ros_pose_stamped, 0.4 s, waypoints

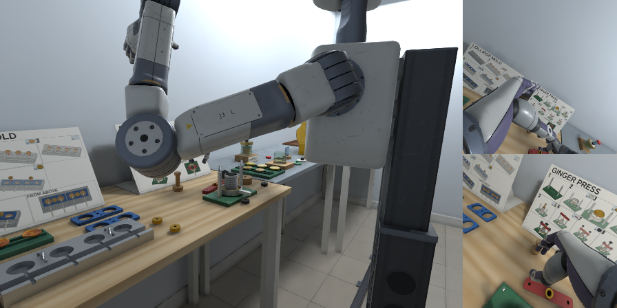R 574 -116 138, -2 33 -94, 100 3 -1, 42, tips 15 19 124, 24 76 125, 6 76 125, -10 40 66, -22 39 59. L 552 137 509, 24 -91 -34, -95 -29 9, 96, tips 15 12 123, 21 -106 124, 4 -106 125, -13 -107 122, -28 -104 102. Base. Camera 2 779 368, 42 -89 -19, -90 -43 1
right_pose: {position: {x: 0.5739, y: -0.1162, z: 0.1376}, orientation: {x: -0.688, y: -0.707, z: -0.111, w: 0.124}}
right_gripper: {position: 0.0422}
right_thumb: {thumb_x: 0.0154, thumb_y: 0.0186, thumb_z: 0.1244}
right_index: {index_x: 0.0236, index_y: 0.0756, index_z: 0.1254}
right_middle: {middle_x: 0.0059, middle_y: 0.0759, middle_z: 0.1253}
right_ring: {ring_x: -0.0103, ring_y: 0.0400, ring_z: 0.0657}
right_little: {little_x: -0.0217, little_y: 0.0389, little_z: 0.0594}
left_pose: {position: {x: 0.5521, y: 0.1370, z: 0.5094}, orientation: {x: 0.673, y: -0.465, z: 0.438, w: 0.372}}
left_gripper: {position: 0.0960}
left_thumb: {thumb_x: 0.0150, thumb_y: 0.0120, thumb_z: 0.1231}
left_index: {index_x: 0.0211, index_y: -0.1056, index_z: 0.1242}
left_middle: {middle_x: 0.0040, middle_y: -0.1062, middle_z: 0.1253}
left_ring: {ring_x: -0.0126, ring_y: -0.1069, ring_z: 0.1215}
left_little: {little_x: -0.0281, little_y: -0.1044, little_z: 0.1022}
base: {forward: 0.0000, left: 0.0000, turn_left: 0.000}

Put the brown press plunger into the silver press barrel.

right_pose: {position: {x: 0.6606, y: -0.1035, z: 0.1141}, orientation: {x: -0.756, y: -0.655, z: -0.004, w: 0.010}}
right_gripper: {position: 0.0463}
right_thumb: {thumb_x: 0.0153, thumb_y: 0.0160, thumb_z: 0.1244}
right_index: {index_x: 0.0236, index_y: 0.0772, index_z: 0.1254}
right_middle: {middle_x: 0.0059, middle_y: 0.0776, middle_z: 0.1253}
right_ring: {ring_x: -0.0105, ring_y: 0.0401, ring_z: 0.0661}
right_little: {little_x: -0.0210, little_y: 0.0390, little_z: 0.0602}
left_pose: {position: {x: 0.5526, y: 0.1377, z: 0.5093}, orientation: {x: 0.673, y: -0.465, z: 0.438, w: 0.373}}
